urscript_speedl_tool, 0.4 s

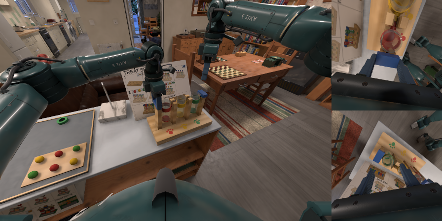R 173 209 470, 0 100 -1, -35 -1 -94, 63. L -41 313 392, 2 100 0, 40 -1 -92, 50. Base. Camera 1349, 0 67 74, 100 0 0

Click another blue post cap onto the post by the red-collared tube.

speedl(in_tool([0.000, 0.000, 0.000, 0.00, 0.00, 0.00]), a=5) # right
rq_move(108) # right
speedl(in_tool([-0.003, 0.004, 0.003, 0.00, 0.00, 0.00]), a=5) # left
rq_move(161) # left
set_base([0.000, 0.000, 0.000])
